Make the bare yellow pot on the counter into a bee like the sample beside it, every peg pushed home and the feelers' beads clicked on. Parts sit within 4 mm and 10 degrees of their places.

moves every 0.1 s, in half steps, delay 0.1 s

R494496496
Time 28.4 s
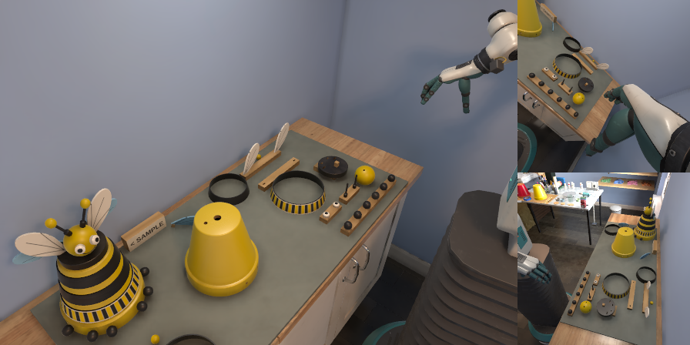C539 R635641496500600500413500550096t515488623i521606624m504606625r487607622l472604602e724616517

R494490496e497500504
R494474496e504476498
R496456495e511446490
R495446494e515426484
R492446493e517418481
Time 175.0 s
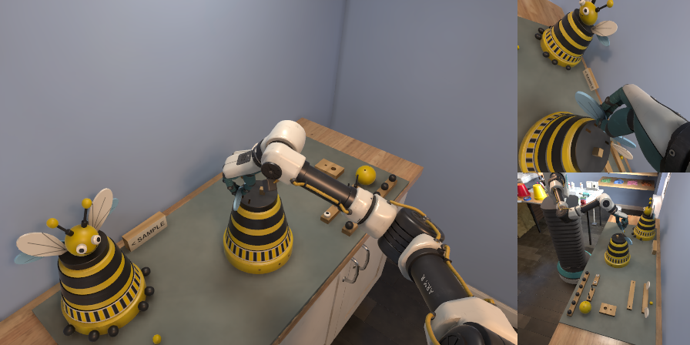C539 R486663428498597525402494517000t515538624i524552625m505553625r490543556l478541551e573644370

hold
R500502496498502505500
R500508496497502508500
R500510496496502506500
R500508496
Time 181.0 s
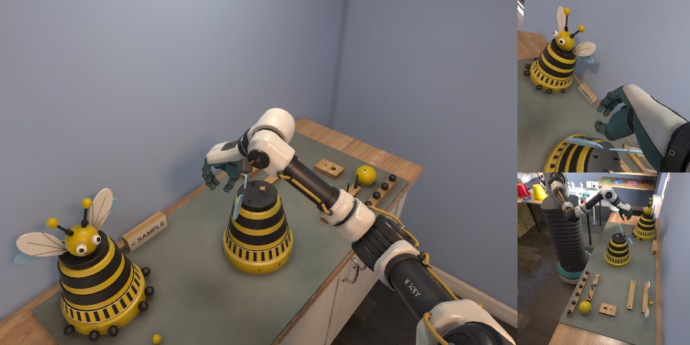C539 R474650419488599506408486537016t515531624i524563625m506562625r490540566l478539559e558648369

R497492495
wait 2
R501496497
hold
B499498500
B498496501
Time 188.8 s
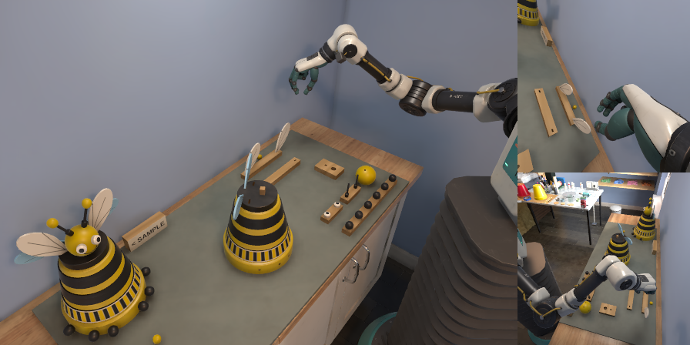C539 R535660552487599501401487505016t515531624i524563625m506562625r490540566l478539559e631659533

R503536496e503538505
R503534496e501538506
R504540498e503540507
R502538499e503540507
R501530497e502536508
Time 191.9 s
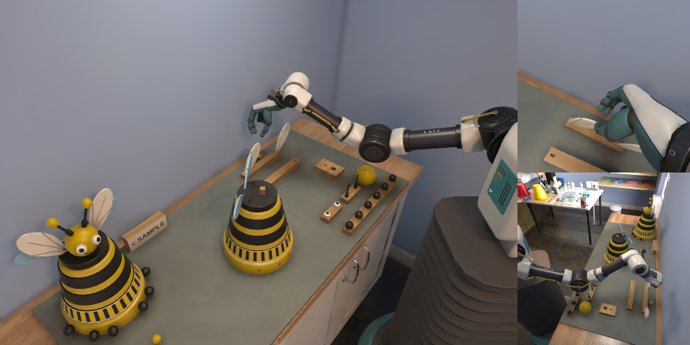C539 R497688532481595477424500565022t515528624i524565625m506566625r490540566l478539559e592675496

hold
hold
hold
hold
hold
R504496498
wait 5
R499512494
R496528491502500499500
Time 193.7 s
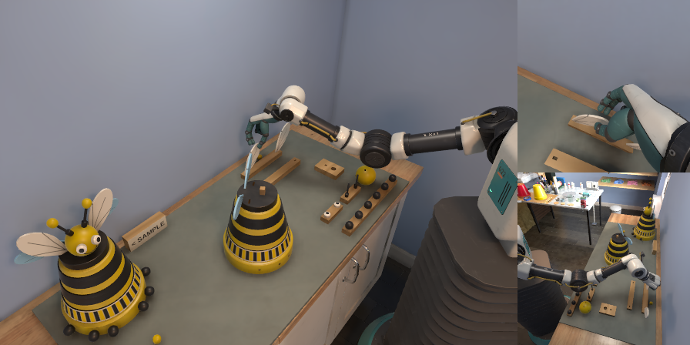C539 R495699530481596478424500565022t515528624i524565625m506566625r490540566l478539559e592679493

R498520492
R499512494
hold
hold
Rt500505500i500496500m500495500
hold
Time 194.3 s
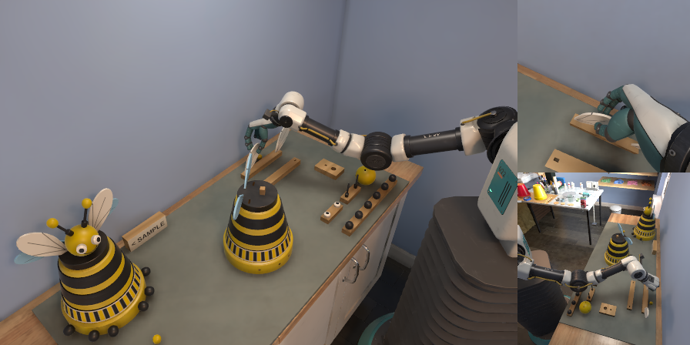C539 R494702529481596478424500565022t515528624i524565625m506566625r490540566l478539559e593680492

Ri500496500m500495500
Rt500504500i500496500m500495500
Rt500504500i500496500m500495500
Ri500496500m500495500
Rt500504500i500496500m500495500
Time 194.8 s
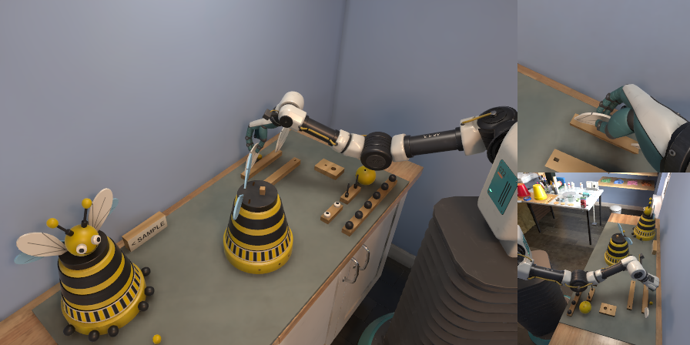C539 R494702529481596478424500565009t515535624i524559625m506558625r490540566l478539559e593680492

Rt500504500i500496500m500495500
Rt500502500i500495500m500499500
Rt500499500i500495500
Rt500506498i499499499m500497498
Rt501515495i498496498m500493497r500500498l501500498
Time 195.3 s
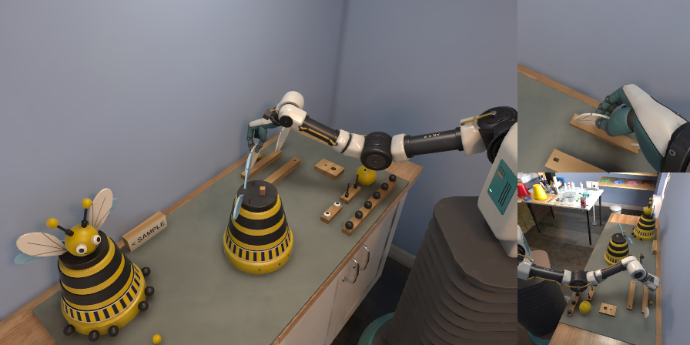C539 R494702529481596478424500565003t515536625i525554626m506555626r490540566l478539559e593680492

Rt502522492i497494497m499490496r500500497
Rt502521492i498491496m499490495l501500497
Rm499489495r500500497
Rr500500497l501500498
Rr500500497l500500498
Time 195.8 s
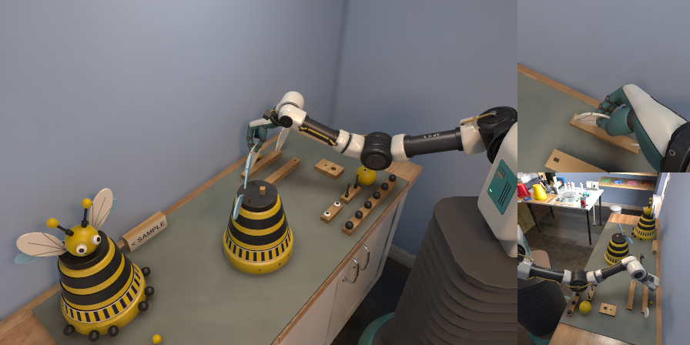C539 R494702529481596478424500565000t515539624i524554625m506553625r490540562l479539556e593680492

Rr500500497l500500498
hold
Rr500501497l500501498
R503484496
R503466496
R501442497r499501498l500501498
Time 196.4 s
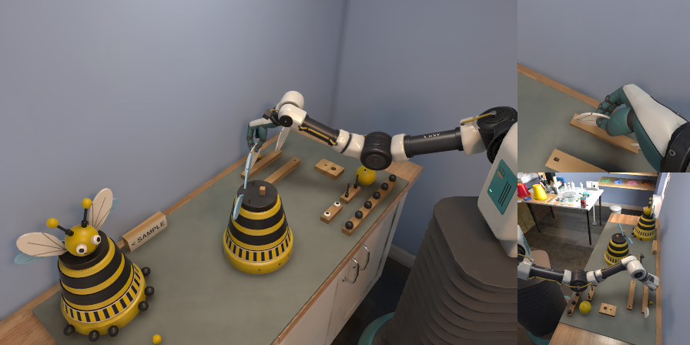C539 R494701529481596478424500565000t515539624i524554625m506553626r490541558l479540553e593679492

R500428496498496501500
R497412488494492501500
R494400478488486499500r500502499l500501499
R499396465487480500500
R513398452487476500500
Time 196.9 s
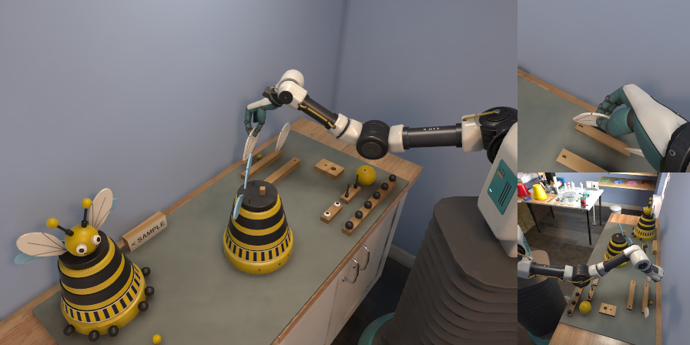C539 R493679525484594470418504558000t515539624i524554625m506553626r490542556l478542551e587666493

R528410438487474500500
R540422426488474499500
R549436417491474500500
R550444410496474500500
R545448403500476500500
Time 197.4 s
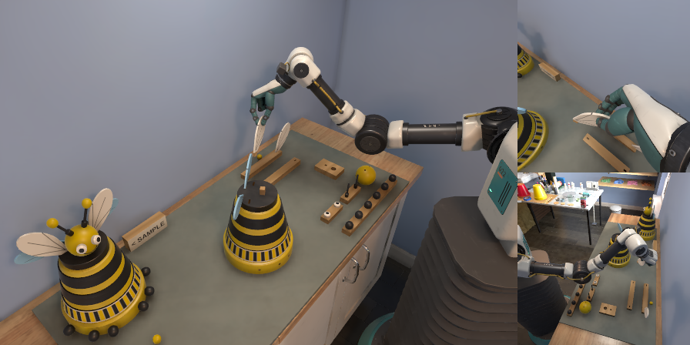C539 R502660506491591460408508538000t515539624i524554625m506553626r490543556l478542550e586665492

R535450397504478500500
R524452391507478501500
R509452389510480502500
R495452392510484502500
R482456393512486503500
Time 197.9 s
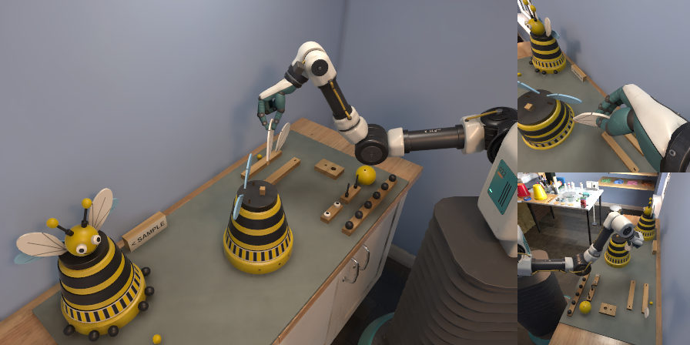C539 R507649480497594465403505522000t515539624i524554625m506553626r490543556l478542550e581663476

R469462397512486503500
R460472406512488503500
R460488426511490504500
R471506452506492504500
R483512475504496503500
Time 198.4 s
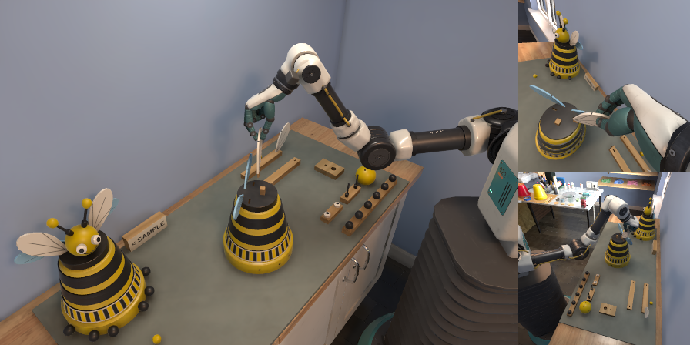C539 R498644461498596473401501513000t515539624i524554625m506553626r490543556l478542550e578653461

R496508491i498492497m499489494
hold
hold
hold
R503496496
hold
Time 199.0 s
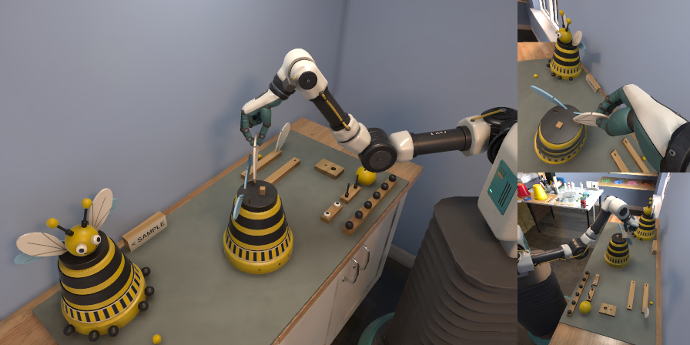C539 R496646459497597474401500512000t516539624i524554625m507553626r490543556l478542550e578654458

hold
R503498496504500503500
R503500496504498505500
R503502496504498505500
R501502497504500505500
R501504497
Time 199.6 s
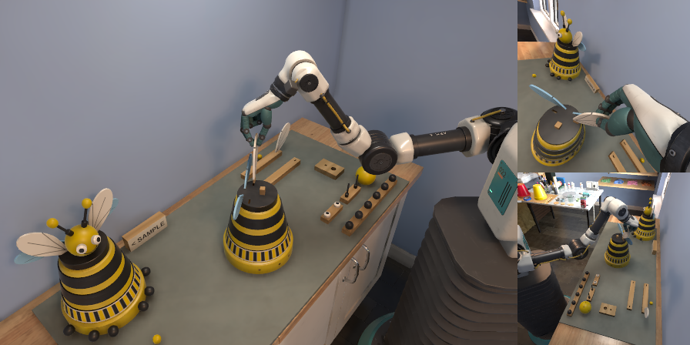C539 R496647459495597477401498511000t516539624i524554625m507553626r490543556l478542550e579655458

R503504496
R503504496
R503504496
R502504499
R502504499
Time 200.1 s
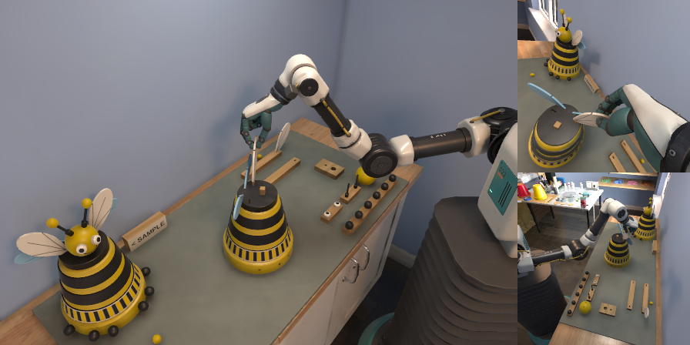C539 R496649459494597477401497511000t516539624i524554625m507553626r490543556l478542550e579657457

R504502498
hold
hold
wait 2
Rt502519492i498492497m498488493
hold
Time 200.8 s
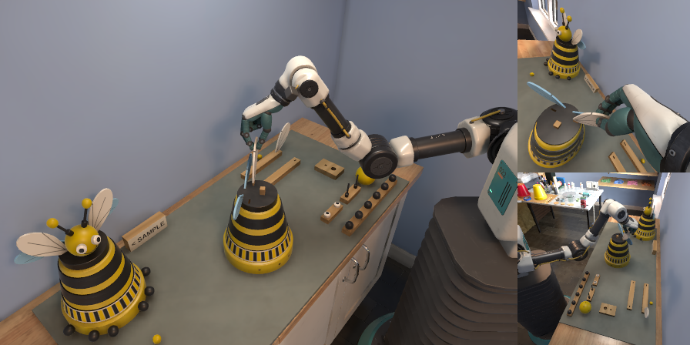C539 R496649459494597477401497511000t516539624i524554625m507553626r490543556l478542550e579658457

hold
R501498497
R501502497
R504506498
R504510498
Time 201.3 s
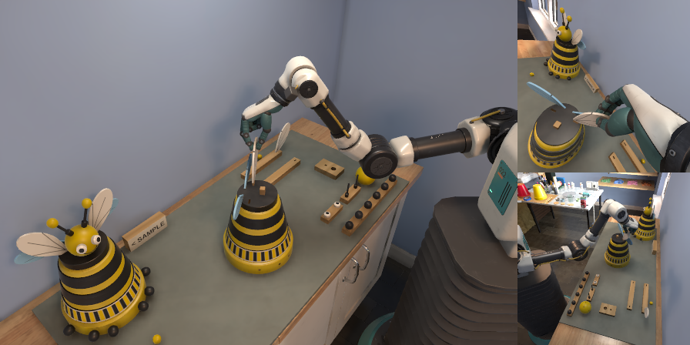C539 R496650459494597477401497511000t516539624i524554625m506553625r490543556l478542550e579659457

R503508496
R501508497
R503504496
R504502498
hold
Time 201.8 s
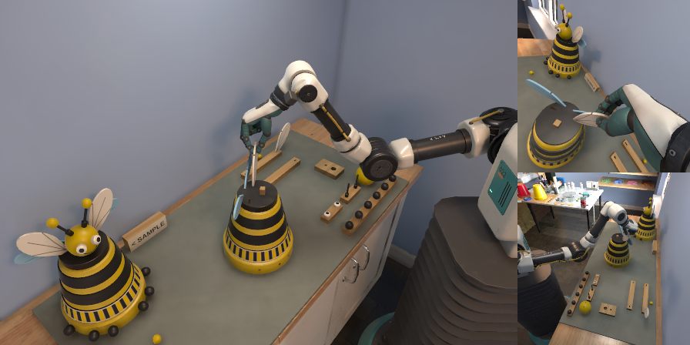C539 R496652459494597477401497511000t516539624i524554625m506553625r490543556l478542550e580661457

hold
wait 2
Rt501510497i499496498m499494497
Rt500500501i500499500m500499500
Rt500498500i500502500m500502500
Rt500497499i500505500m500504500
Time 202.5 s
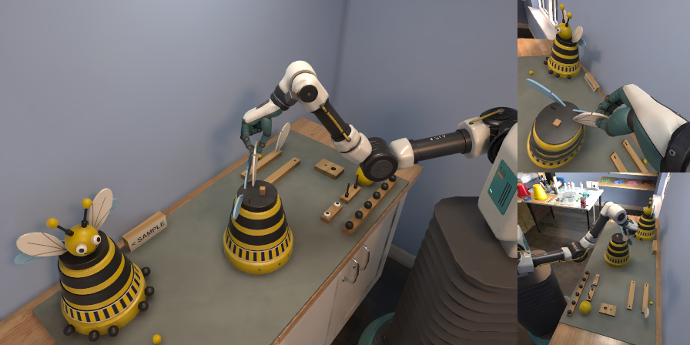C539 R496653460494597477401497511002t516537625i524554625m506553625r490543556l478542550e580661457

Rt500494499i500508500m500510500r500499502l500499501
Rt500493500i500507500m500509500r500497503l501498505
Rt500496500m500506500r500498506l500498504
Ri500501500m500501500r500499504l501498506
Rt500501500r500500503
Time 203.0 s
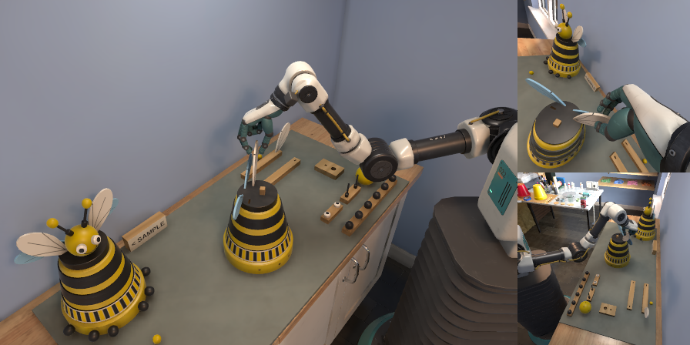C539 R496653459494597477401497511017t516531624i524563625m506563625r490540561l478540555e580661457

Rr500500502l501500504
Rr500500502l500500502
Rr500500502l500500502
R502488499r500500502
R504472503r500500502
R505458506r500500502
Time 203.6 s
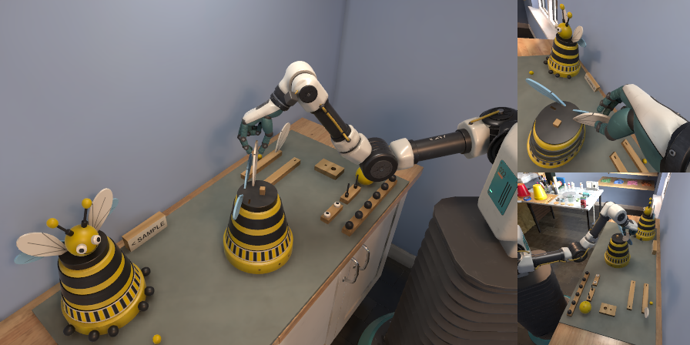C539 R496652460494597477401497511016t516531624i524562625m506562625r490540564l478539560e580659457

R506452508
R506452508
R505458506
R504470505
hold
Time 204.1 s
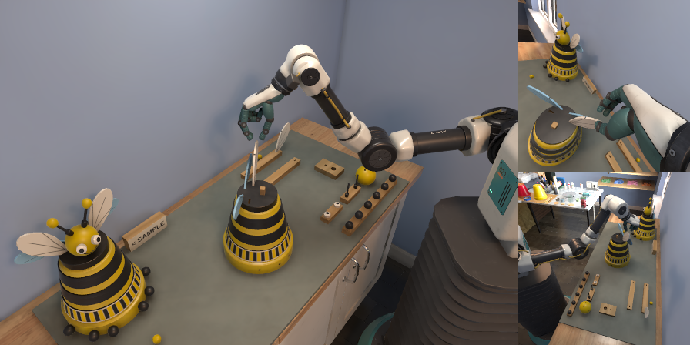C539 R497641462494597477401497511016t516531624i524562625m506562625r490540566l478539560e578651459

hold
hold
R506500522495498498500t499497500i500503500m500503500
R510504548488496497500
R514502584482496495500
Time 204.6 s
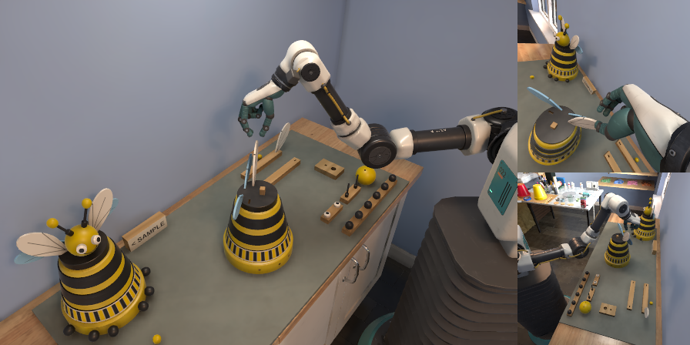C539 R497641463495597476401497511017t515531624i524563625m506563625r490540566l478539560e578651461

R518498602479498497500t500499500
R523496613476500496500
R529500612476502496500
R534504608477504498500
R537510606478506500500
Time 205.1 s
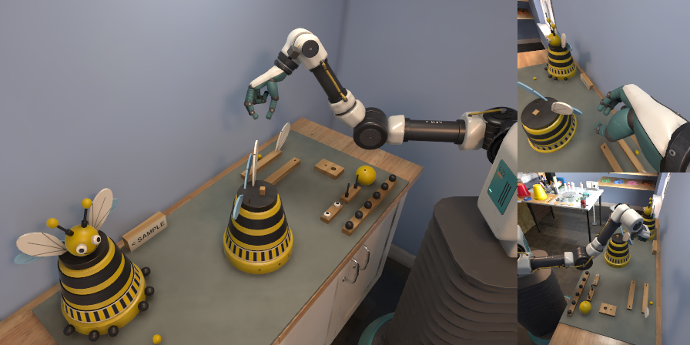C539 R502642491499590457401503510022t515528624i524565625m506565625r490540566l478539560e582652489

R542518606478508500500
R545522603479510501500
R548530601479512501500
R548534597479512503500
R549540594481512502500
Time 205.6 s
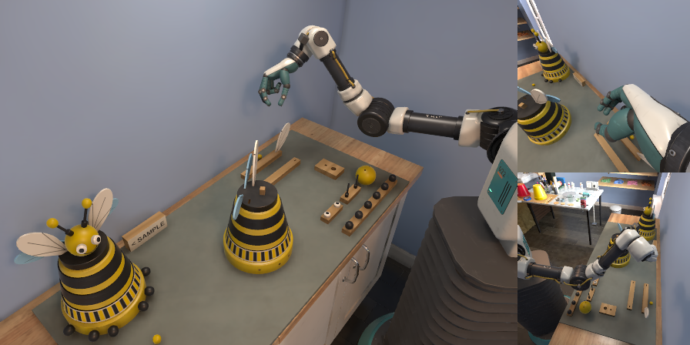C539 R512647515495581442401505516022t515528624i524565625m506565625r490540566l478539560e593658508

R550544591482514504500
R549550590482516504500
R548554588483516506500
R549556585483518506500
R548560583486518507500
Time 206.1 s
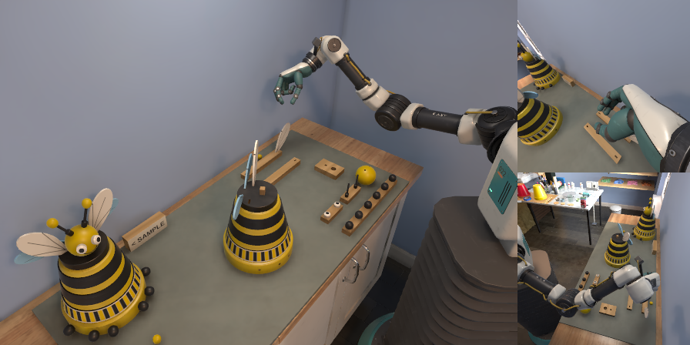C539 R524661541483569430404505529022t515528624i524565625m506565625r490540566l478539560e619666531

R545566580486520507500
R541570578486520509500
R538572575486520509500
R535576574488522508500
R529580570489524510500
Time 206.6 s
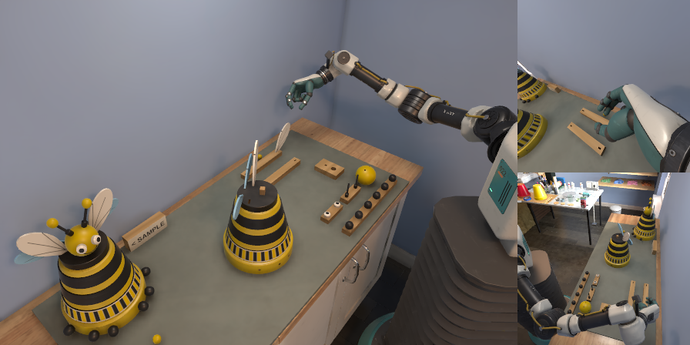C539 R533677560467559426410503543022t515528624i524565625m506565625r490540566l478539560e636666539

R522586565489524510500
R509586551490524511500
R497582535492524511500
R487564510494520507500
R485540492497514504500
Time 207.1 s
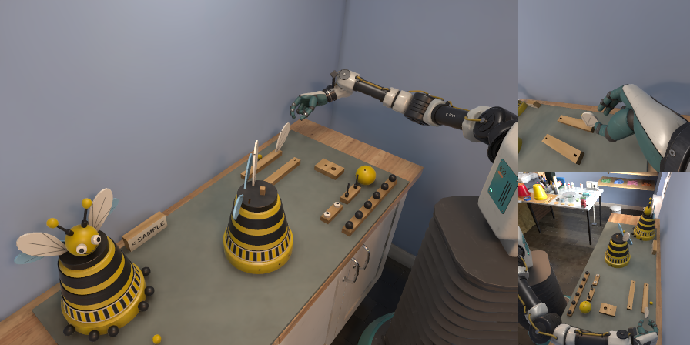C539 R536700576446548431421500562022t515528624i524565625m506565625r490540566l478539560e640671538

R490516487499508503500
hold
hold
hold
hold
hold
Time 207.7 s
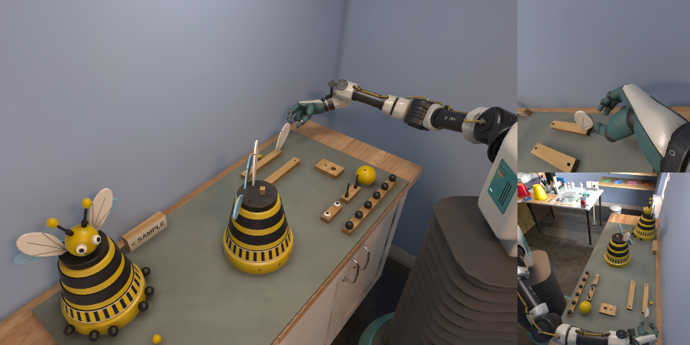C539 R533704575442546433424500565022t515528624i524565625m506565625r490540566l478539560e640673537

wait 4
R504494494
hold
hold
hold
R490504485
R480512472
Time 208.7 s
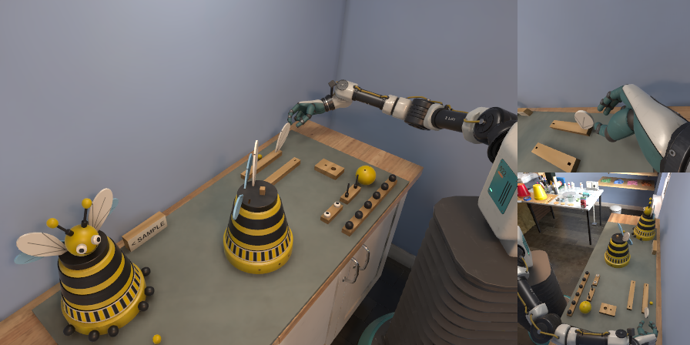C539 R533704575442547433424500566022t515528624i524565625m506565625r490540566l478539560e640674537

R476516463
R477516465
R478514468
R483510473
R486508476
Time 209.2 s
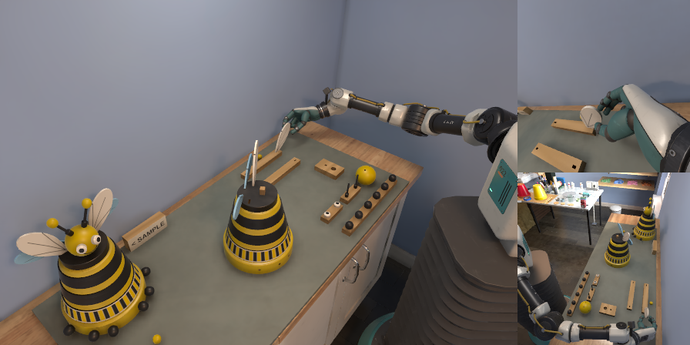C539 R527708568442546433424500565022t515528624i524565625m506565625r490540566l478539560e638678534

R487508477
R493504486
hold
hold
R503494496t500505500i500495500m500495500
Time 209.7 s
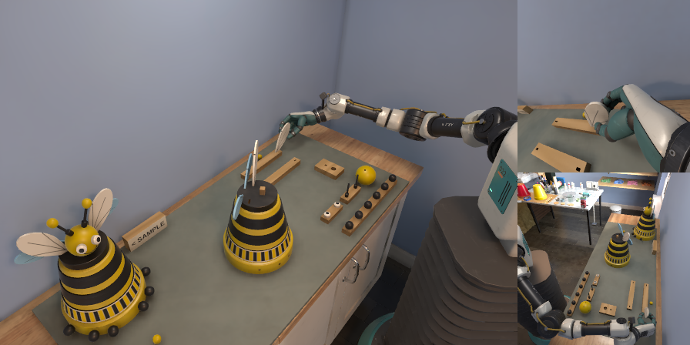C539 R525711564442547433424500565022t515528624i524565625m506565625r490540566l478539560e636681532

hold
Rt500505500i499495500m500495500
Rt500504500i499495500m500495500
Rt500504500i500495500m500495500
Rt500504500i500495500m500495500
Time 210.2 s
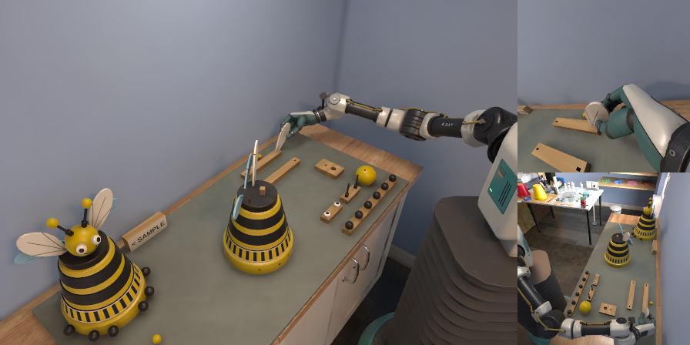C539 R524711564442547433424500565008t515535624i524558625m506558626r490540566l478539560e636681532

Rt500504500i500495500m500495500
Rt500504500i500495500m500495500
Rt500503499i500498499m500498499
Rt501511496i499496498m500496497r500500498l501500498
Rt502519492i498493496m499493495r500500497
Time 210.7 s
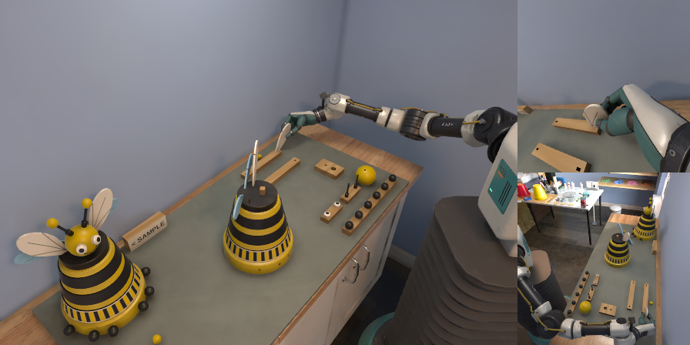C539 R525711564442547433424500565002t515537624i524554625m506554626r490540566l479539559e636681532

Rt502520492i498492496m499491495l501500497
Ri498491496m499490495r500500497l501500497
Rr500500497
Rr500500497l501500498
Rr500500497l500500498
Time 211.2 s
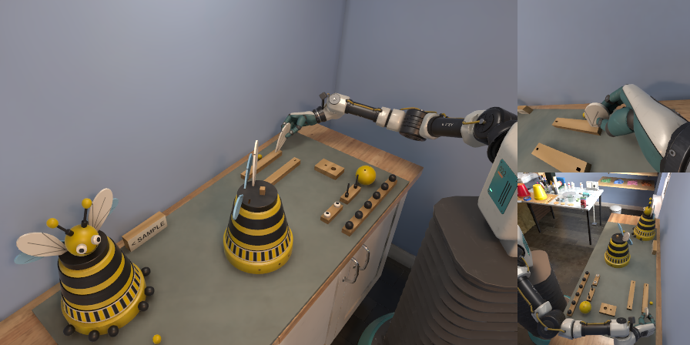C539 R524711564442547433424500566000t515539624i524554625m506554625r490540560l479539555e636681532

hold
Rr500501497l500500498
R503484496
R503466496
R503446496499498498500r499501499l500501499
R503434496497496495500
R503418496493498486500
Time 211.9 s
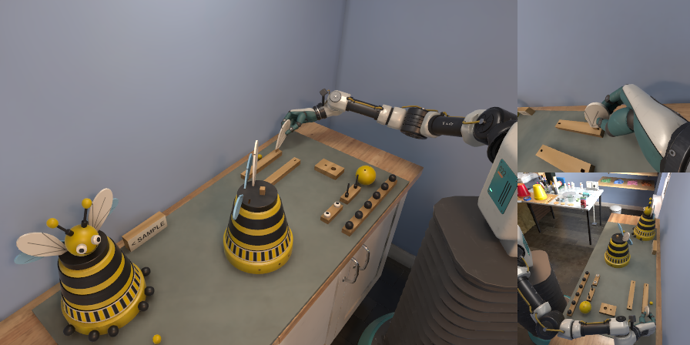C539 R524704564443547432424501565000t515539624i524554625m506554625r490541557l479540552e638678534

R503404496491502476500r500501499l500501499
R500392496490508469500
R497390495492514469500
R496396491493520470500
R494406487494520474500
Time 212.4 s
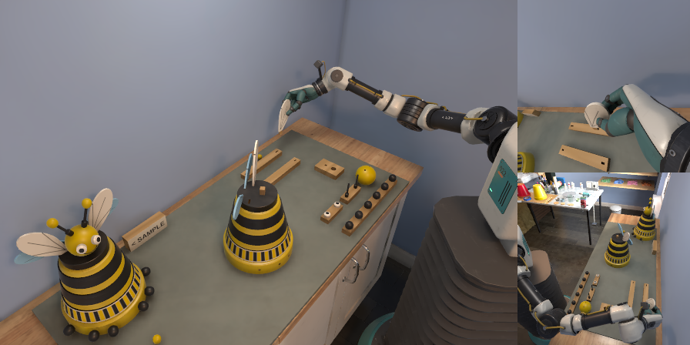C539 R524683564450552431429520567000t515539624i524554625m506554625r490542556l478541551e633672536

R494424487496518482500
R495440489497512488500
R498462492499508494500
hold
hold
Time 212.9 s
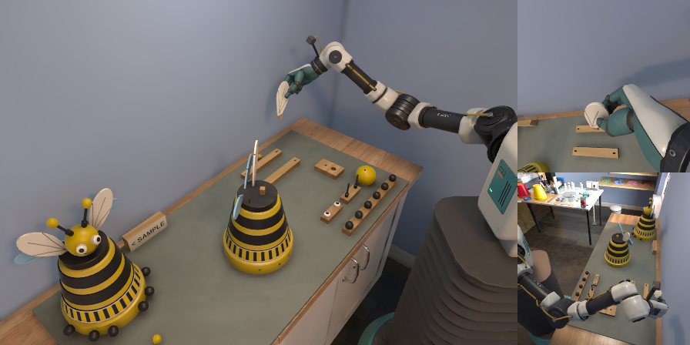C539 R522666562449558436443533576000t515539624i524554625m506554625r490542556l478541551e622668532

hold
hold
hold
R503490496
R505478496e500482500
R505462496e499464498
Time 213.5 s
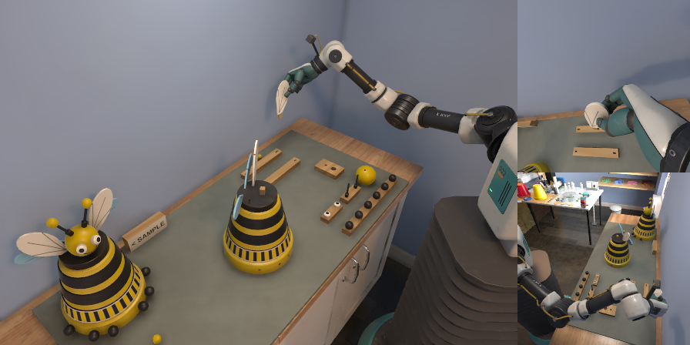C539 R522665562449558437443533576000t515539624i524554625m506554625r490542556l478541551e622668532

R504446498e498448496
R503440496e492444493
R503440496e492444493
R500450496e496450495
R501452497e498450496
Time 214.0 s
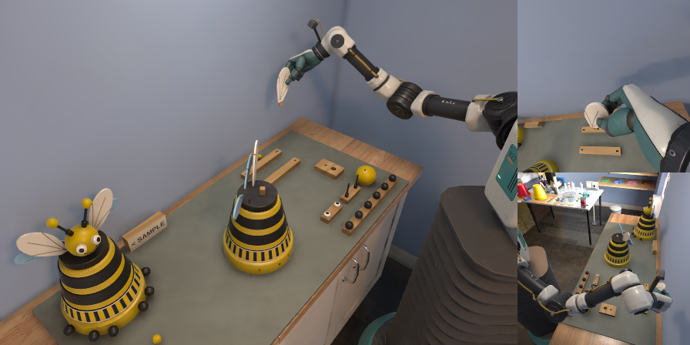C539 R523651562449558437443532576000t515539624i524554625m506554625r490542556l478541551e621654531

R501452497e499450498
R504452498e499450498
R503458496e502454499
R503472496e504464500
hold
